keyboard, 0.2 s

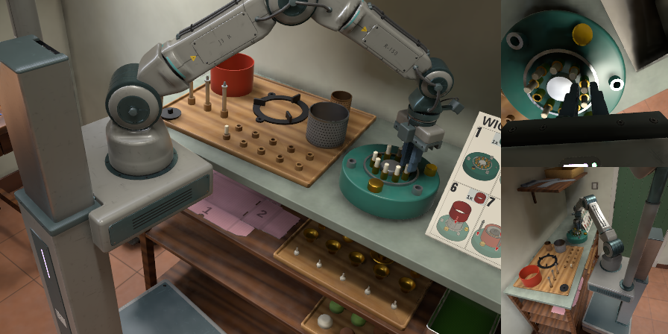R 407 671 960, 0 100 0, 40 0 -92, 16. Base. Camera 786, 3 59 81, 100 -4 0

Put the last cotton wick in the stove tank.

> a9 r16 w5 z8
